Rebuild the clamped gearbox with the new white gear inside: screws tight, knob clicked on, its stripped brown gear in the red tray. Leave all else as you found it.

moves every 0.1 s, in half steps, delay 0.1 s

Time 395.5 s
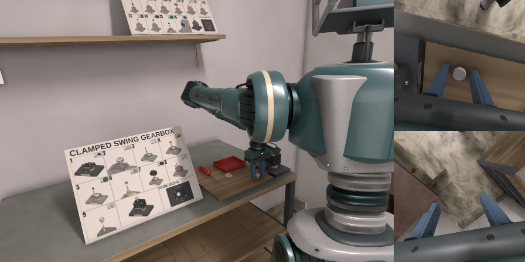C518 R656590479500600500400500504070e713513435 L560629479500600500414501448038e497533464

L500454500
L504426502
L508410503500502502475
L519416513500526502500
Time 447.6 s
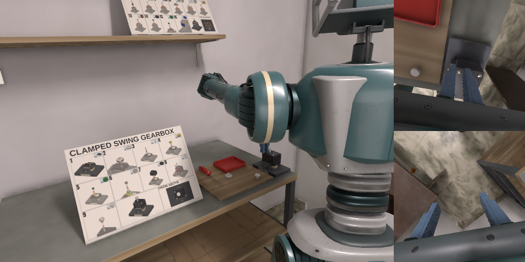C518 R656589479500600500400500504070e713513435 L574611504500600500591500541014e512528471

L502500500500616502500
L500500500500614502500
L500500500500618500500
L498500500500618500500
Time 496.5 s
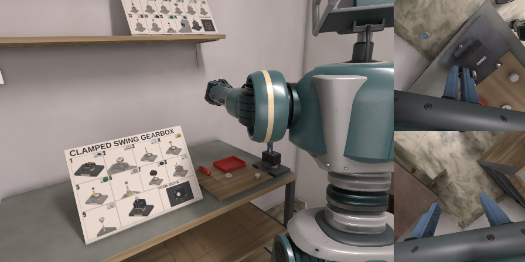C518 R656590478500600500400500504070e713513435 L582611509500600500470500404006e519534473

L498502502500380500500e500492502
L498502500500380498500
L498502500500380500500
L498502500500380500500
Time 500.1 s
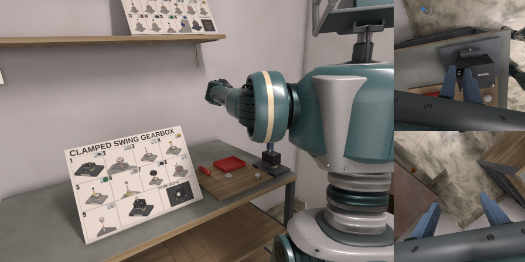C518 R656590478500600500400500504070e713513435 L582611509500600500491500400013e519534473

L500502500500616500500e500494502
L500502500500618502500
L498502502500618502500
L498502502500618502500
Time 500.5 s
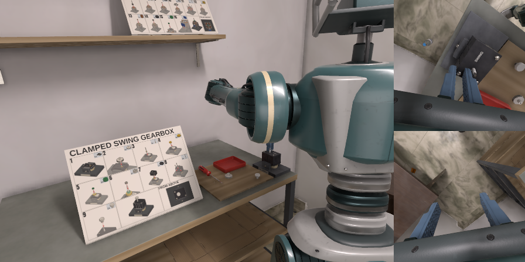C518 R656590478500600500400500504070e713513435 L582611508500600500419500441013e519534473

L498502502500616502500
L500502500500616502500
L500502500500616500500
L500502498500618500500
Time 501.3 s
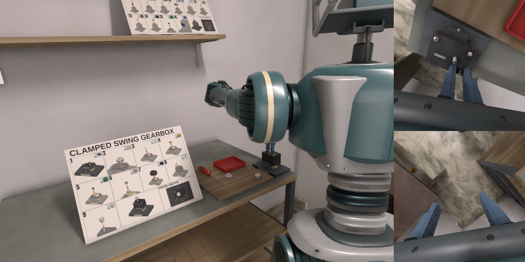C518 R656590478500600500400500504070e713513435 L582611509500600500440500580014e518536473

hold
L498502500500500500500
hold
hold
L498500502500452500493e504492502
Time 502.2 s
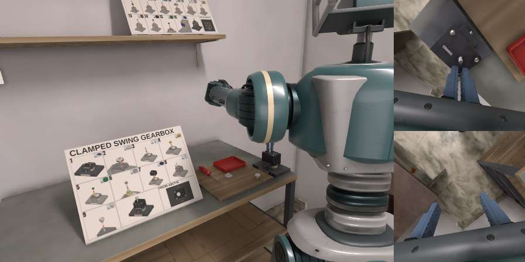C518 R656589478500600500400500504070e713513435 L582611509500600501402500521007e519535473

L500502502500380498500
L500502502500380498500
L500502502500384498500e500494500
L500502500500382498500
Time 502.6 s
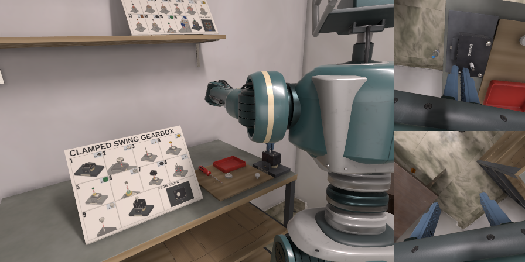C518 R656589478500600500400500504070e713513435 L582611509500600500420500441006e519535473

L500502500500382500500
L500502500500384500500
L500502500502384498500
L500502500502382498500
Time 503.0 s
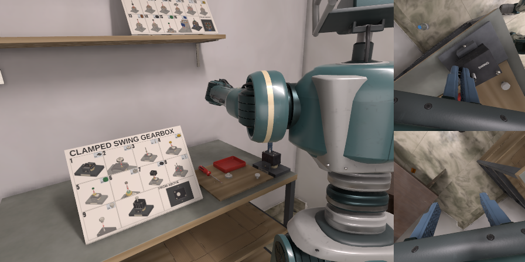C518 R656590478500600500400500504070e713513435 L582611509500600501492501400006e519534473

L500502500500384498500e500494502
L500502500498384498500
L500502500500384498500
L500502500500382500500
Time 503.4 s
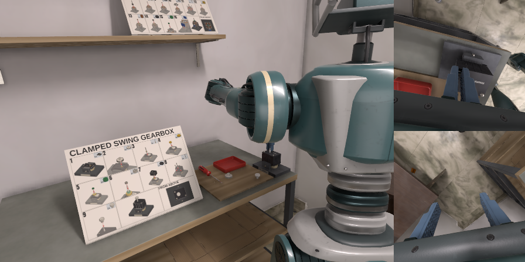C518 R656590478500600500400500504070e713513435 L582611509501600501570500428006e519533473

L500502500500384500500
L500502500500384498500e502494500
L500502500500384498500
L500502500500384498500
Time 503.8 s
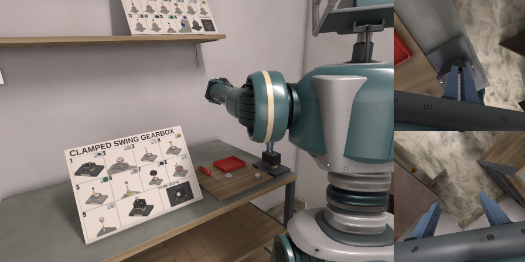C518 R656589478500600500400500504070e713513435 L582611509500600501600500494007e519533473

L500502500500384498500
L500502500500382498500
L500502500500384498500e506492502
L500502500498384498500
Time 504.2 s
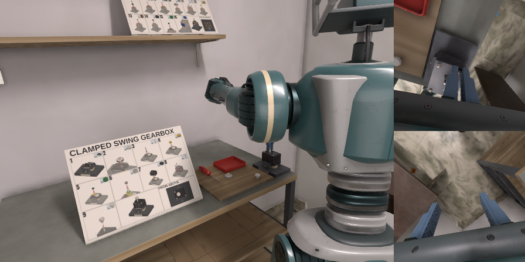C518 R656590478500600500400500504070e713513435 L581611509500600501570499571006e519532473

L500502500498384498500
L500502500500384500500
L500502500500392500500
L500502500500432500500
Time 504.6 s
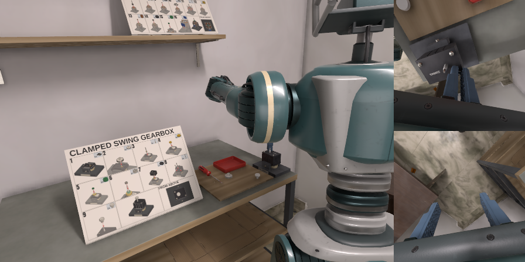C518 R656589478500600500400500504070e713513435 L581611509500600501494499600007e520531473

L500502500500480498507
L500502500500542500500
L502502500500588500500
L500502500500612502500
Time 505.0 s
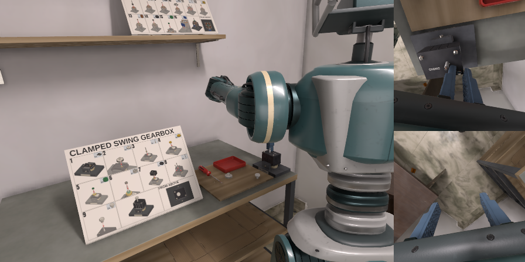C518 R656590479500600500400500504070e713513435 L582611509500600500494500600014e520531473

L498502502500616502500e500502500
L498502502500616502500
L498502500500616502500
L498502500500614502500
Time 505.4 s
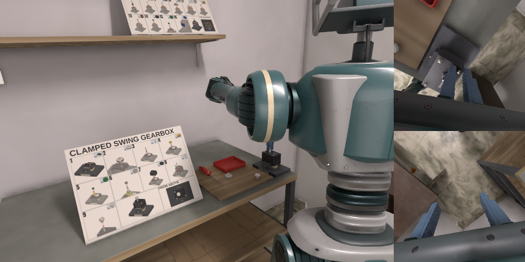C518 R656590478500600500400500504070e713513435 L582611509500600500577500564013e520532473

L498502500500614500500
L500502502500616500500
L500502500502614502500
L500502500502614502500
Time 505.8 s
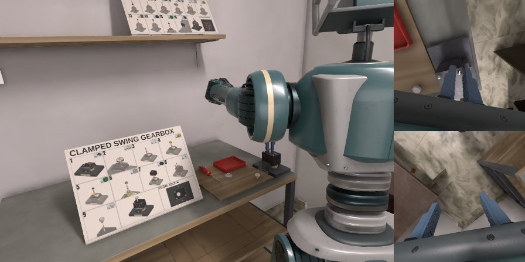C518 R656590478500600500400500504070e713513435 L582611509500600500600500496013e519533473

L500502500500614502500e498498500
L500502500498614502500
L498502498500614502500
L498502498500616500500
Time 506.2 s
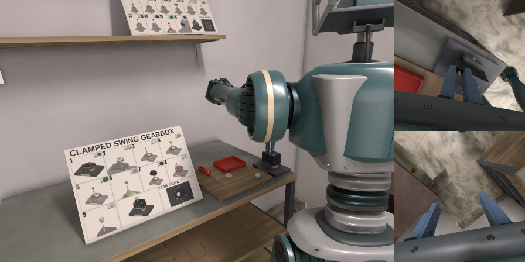C518 R656590478500600500400500504070e713513435 L582611509500600501556500417014e519533473

L498502500500614502500
L498502500500614502500
L498502500500614502500
L500502500500616502500
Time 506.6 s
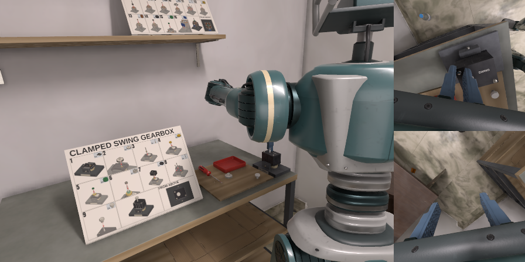C518 R656590479500600500400500504070e713513435 L582611509500600501477501403013e519534473

L500502500500616502500
L498502502500614502500e500496500
L498502502500614502500
L498502502500614502500
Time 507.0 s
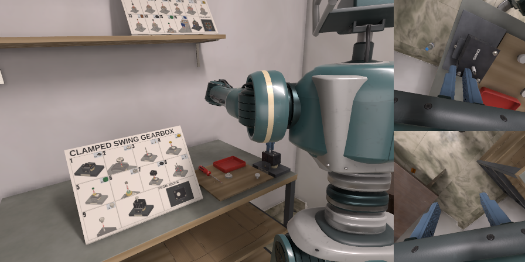C518 R656590478500600500400500504070e713513435 L582611509500600501412500452013e519534473

L498502500500616500500
L498502502500616500500
L500502500500606502500
L500502502500568502500
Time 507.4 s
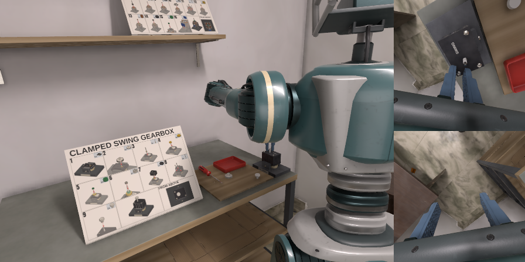C518 R656589478500600500400500504070e713513435 L581611509500600501405500531014e518535473

L502502500500526500500
L500502500
L500502500500500500500
hold
hold
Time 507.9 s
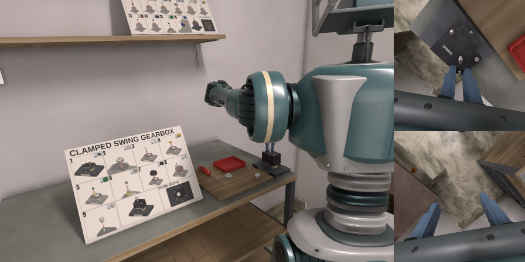C518 R656590478500600500400500504070e713513435 L582611509500600500409500542013e518535473

L500502500500452500494
L500502500500404500500
L500502500500382498500e500490500
L500502500500380498497
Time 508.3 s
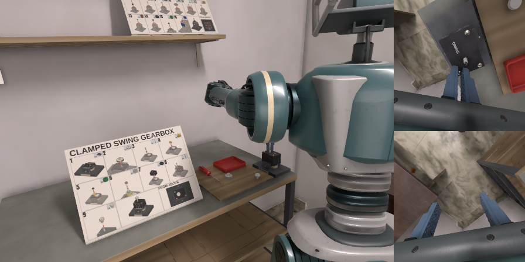C518 R656589478500600500400500504070e713513435 L582611509500600500401500490007e518535473

L500502500500380500500
L500502500500380500500
L500502500500382498500
L500502500500382498500
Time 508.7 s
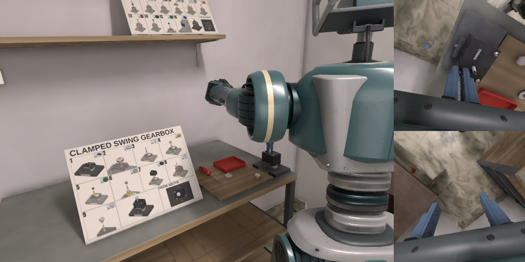C518 R656590478500600500400500504070e713513435 L582611509500600500443500418006e519534473

L500502500500380498500
L500502500500382498500
L500502500500380498500e502494502
L500502500500382498500
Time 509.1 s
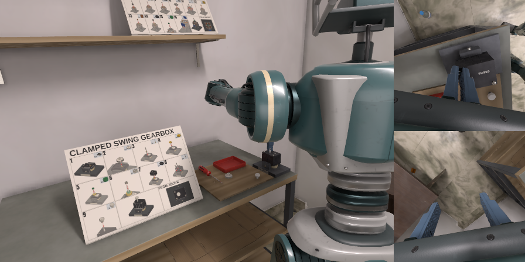C518 R656590478500600500400500504070e713513435 L582611509500600500525500403006e519534473

L500502500500380500500
L500502500500380500500
L500502500500382500500
L500502500500384498500
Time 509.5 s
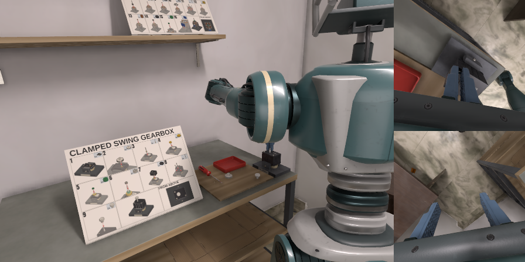C518 R656589478500600500400500504070e713513435 L582611509500600500585500447006e519533473

L500500500500382498500e502492500
L500500500500382498500
L500498500500382500500
L500498500500382498500
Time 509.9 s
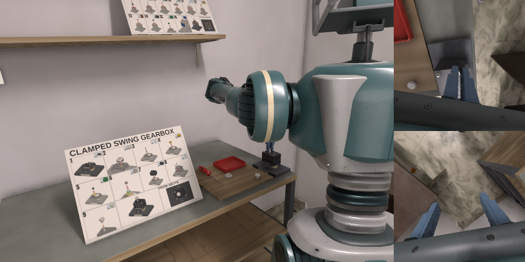C518 R656590479500600500400500504070e713513435 L581611509500600500592500540006e519532473

L500496500500382498500
L500496500500390498500
L500498500500430500500
L500500500500474500500
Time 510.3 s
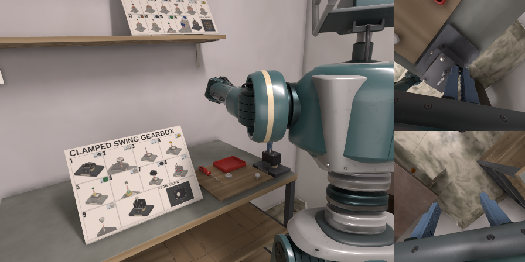C518 R656590479500600500400500504070e713513435 L581610509500600500543499590006e519532473

hold
hold
L500502500e502494500
L500504500500500500507
hold
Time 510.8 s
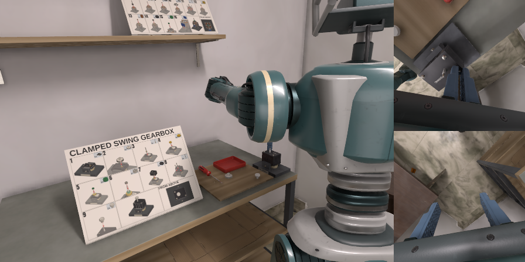C518 R656590479500600500400500504070e713513435 L581611509500600501541499591006e519531473

hold
L500500500
L500496500
L500478498
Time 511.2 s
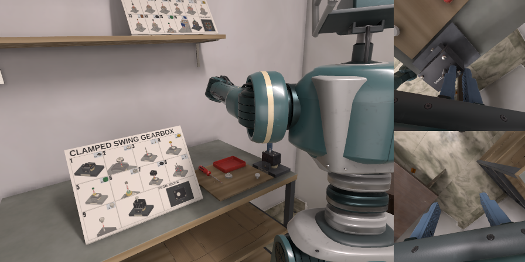C518 R656589479500600500400500504070e713513435 L581611509500600500541499591013e520531473

L500462494500508500540
L499466492500544500540
L499482492500584502540
L499494490500604502540
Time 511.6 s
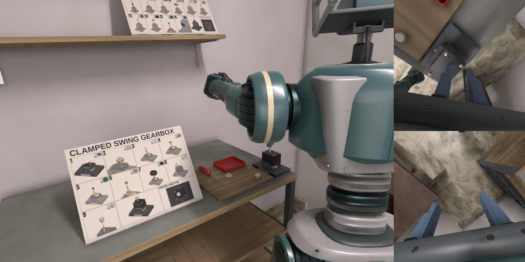C518 R656589478500600500400500504070e713513435 L581605507500600501566499575033e518528473

L499498488500610502540
L499498486500610502540
L499498486500612502537
L499498486498610500500
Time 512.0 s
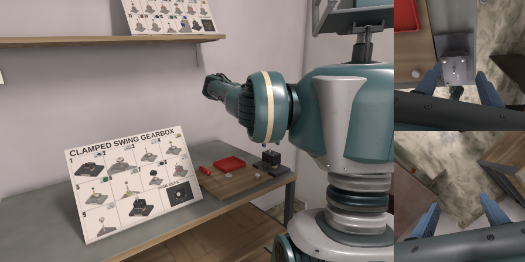C518 R656590479500600500400500504070e713513435 L581604505500600501599500514064e517529472

L499498486498610500500e494498498
L499498486500610500500e494496498
L499498488500604502500e496494498
L499500488500586502500
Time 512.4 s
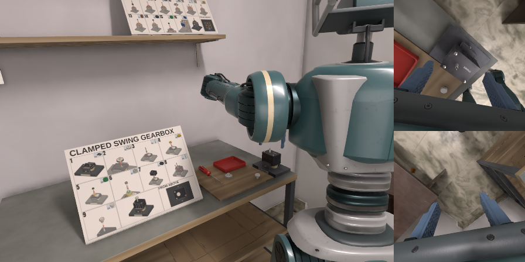C518 R656590478500600500400500504070e713513435 L581604502500600500574500432088e515528472

L501500492500562500500
L500500496500532500500
hold
hold
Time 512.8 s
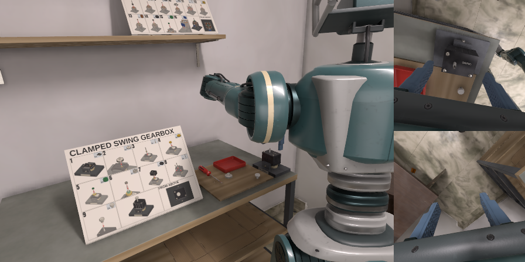C518 R656590479500600500400500504070e713513435 L581604501500600500551500414088e514529472

hold
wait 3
L500518500
L500536500
L500552500
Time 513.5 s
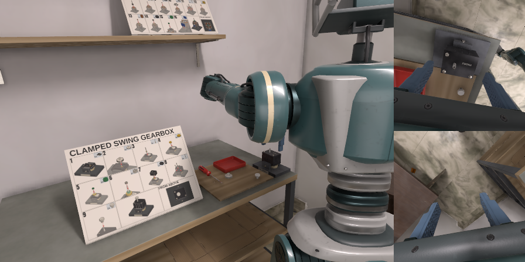C518 R656589478500600500400500504070e713513435 L581606500500600500551500414088e515529472

L500556500500498500500
L500550500
L500540500
L500524500
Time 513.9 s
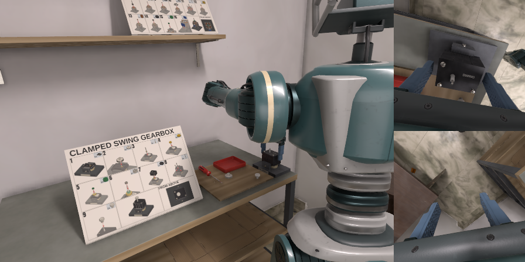C518 R656590479500600500400500504070e713513435 L581618500500600500552500415088e517536473

hold
L500500500
L500498500500500498460
L500498500500500500460
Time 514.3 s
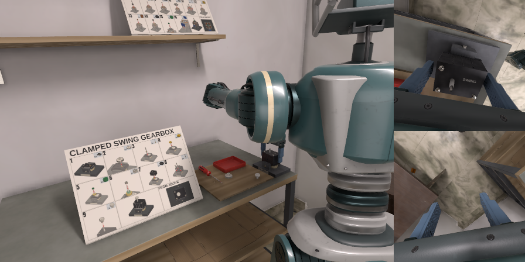C518 R656590479500600500400500504070e713513435 L581619501500600500552500415088e516537472

L500500500500500500460
L500500500500500500460
L500500500500500500460
L500500498500500500490
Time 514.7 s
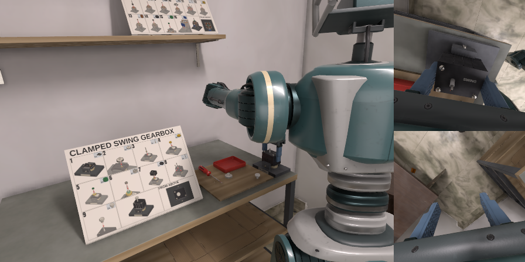C518 R656590479500600500400500504070e713513435 L581619501500600500552500415068e516537473

L500500500500500500490
L500500500500500500490
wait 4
L500498500
L500496500
L500492500
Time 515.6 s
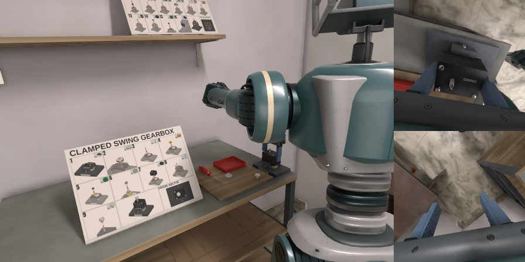C518 R656590479500600500400500504070e713513435 L581618500500600500552500414068e516537473

L500490500
L500492500
hold
hold
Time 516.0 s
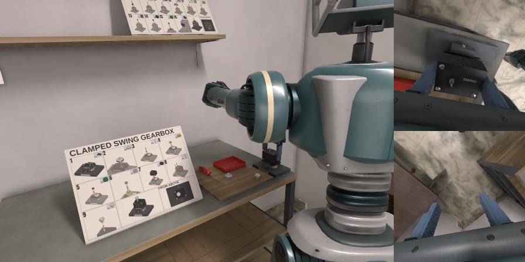C518 R656590479500600500400500504070e713513435 L581617500500600500552500414068e516536472

hold
L500480500
R496500500 L500460500
R478502508 L500432500
R455506515 L498418498498502500500
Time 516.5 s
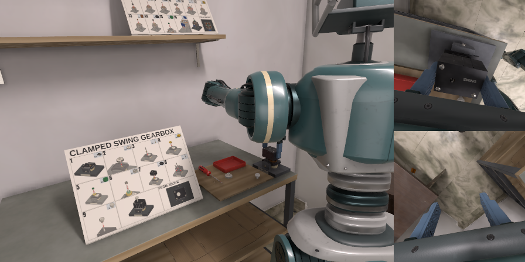C518 R656590479500600500400500504070e713513435 L581613501500600500552500414068e515534472

R428510525 L487416493500512500500
R408512533 L475428482500526500500
R398512533e417494576 L451458465498548500500
R396512534e411496571 L434484453498568500500
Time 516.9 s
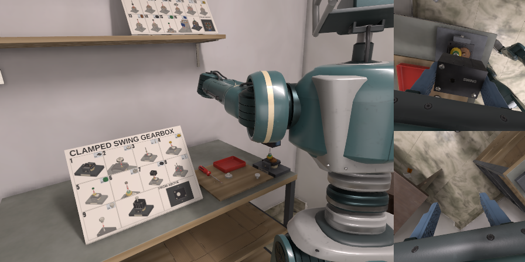C518 R642591483500600500400500504070e703512446 L579596499500600501544501410068e510526470

R396512534e410504563 L426500445500576500500e423494461
R396512536e410512557 L424502443500578502500e422494453
R398512535e407514549 L424500443498578502500e424498451
R400512535 L424502445498578502500e426502445
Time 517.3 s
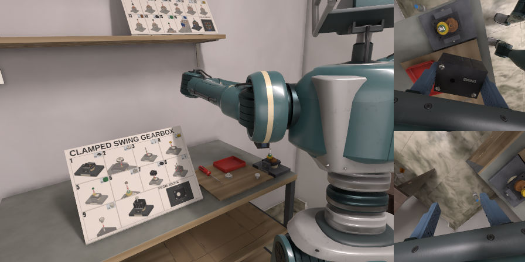C518 R620594490500600500400500505070e683512460 L564594488500600501493501400068e495524462

R398514535 L426504445500580500500
R396512536 L432510447500580500500
R398512535 L441520456498580502500
R402512533 L447534462498576502500
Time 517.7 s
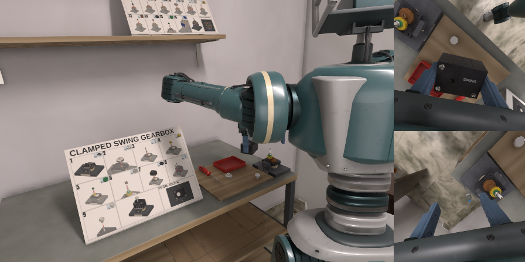C518 R596597498500600500400500504070e658519468 L547596475501600501434501425068e477526446

R422510528 L454558467500552502500
R443506520 L462580471500522502500e478528474
R471504512 L477598482500506500500e494532494
L489602493500502500500e507534510
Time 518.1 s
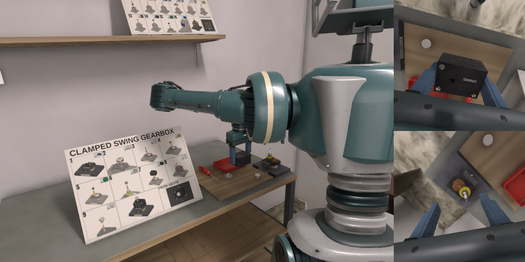C518 R581598502500600500400500504070e645523469 L539607469500600500414500448068e473531441

L498588498
L500560500
R500498500 L500530500
L500510500
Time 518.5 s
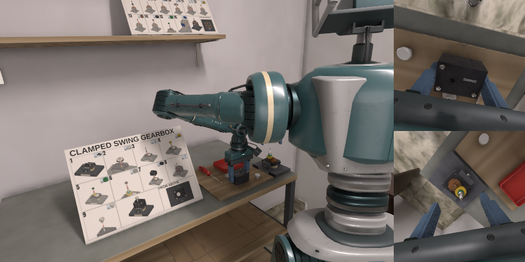C518 R580599503500600500400500504070e644524469 L538626467500600500414500449068e475538444

hold
hold
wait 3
L500500500
L500504500
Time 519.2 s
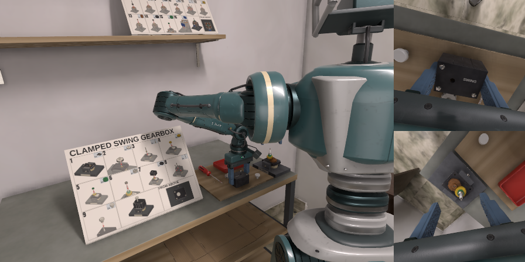C518 R580599503500600500400500504070e644524469 L538626468500600500414500449068e475538444

L500508500
L500510500
L500510500
L500510498
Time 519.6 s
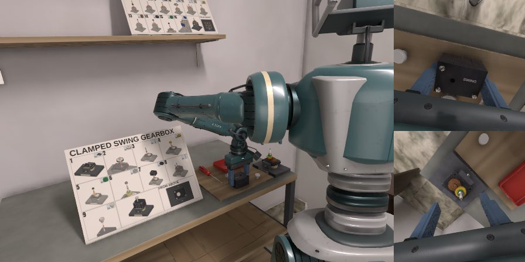C518 R580599503500600500400500504070e644524469 L538628468500600500414500449068e475539444

L500500500
hold
hold
hold
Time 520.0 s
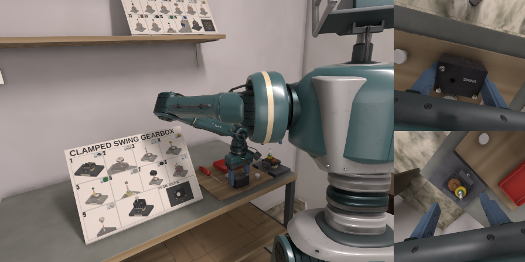C518 R580599503500600500400500504070e644524469 L538628468500600500414500449068e475539444

hold
hold
L500500498500500500521
hold
hold
